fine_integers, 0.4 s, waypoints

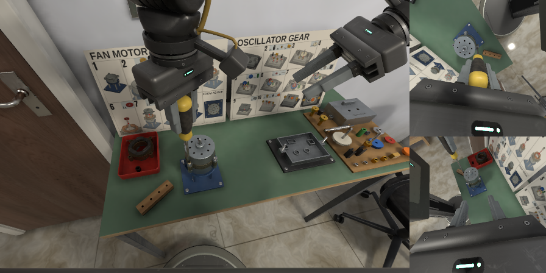R 427 -200 316, 0 71 -71, 100 0 0, 46. L 357 39 282, 0 0 -100, -75 67 0, 29. Base. Head 0 50. Camera 128 0 510, 64 0 -77, 0 -100 0
42709,-19982,31611,-17622,-17627,-7294,4578,35704,3914,28210,-12843,28660,14,2895,0,0,0,-10,8730

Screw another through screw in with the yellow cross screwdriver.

42681,-19963,31586,-17627,-17636,-7296,4578,35760,3874,28384,-25363,18523,20,0,-4,-1,-2,-9,8727
